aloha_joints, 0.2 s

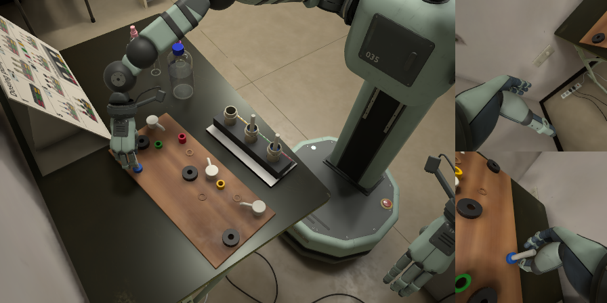R joints 104 32 38 48 13 -42 -82, 666 -301 68, 0 -1 -100, 71 70 -1, 23, tips 13 22 105, 20 57 106, 6 57 105, -8 34 55. L joints 151 55 43 120 60 1 -31, 486 281 216, 0 0 -100, -100 0 0, 81, tips 13 10 103, 18 -89 104, 3 -89 105, -11 -90 102. Torso joints 631. Base. Camera 845 209 827, -39 -40 -83, -73 69 1
[2.640, 0.963, 0.750, 2.086, 1.050, 0.013, -0.549, 1.00, 0.013, 0.010, 0.103, 0.018, -0.089, 0.104, 0.003, -0.089, 0.105, -0.011, -0.090, 0.102, 1.810, 0.557, 0.656, 0.842, 0.220, -0.737, -1.427, 0.28, 0.013, 0.022, 0.105, 0.020, 0.057, 0.106, 0.006, 0.057, 0.105, -0.008, 0.034, 0.055, 0.631, 0.000, 0.000, 0.000]

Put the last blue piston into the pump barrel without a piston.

[2.640, 0.963, 0.750, 2.086, 1.050, 0.013, -0.549, 1.00, 0.013, 0.010, 0.103, 0.018, -0.089, 0.104, 0.003, -0.089, 0.105, -0.011, -0.090, 0.102, 1.815, 0.560, 0.655, 0.852, 0.222, -0.733, -1.427, 0.28, 0.013, 0.021, 0.104, 0.020, 0.057, 0.106, 0.006, 0.058, 0.105, -0.008, 0.034, 0.055, 0.631, 0.000, 0.000, 0.000]
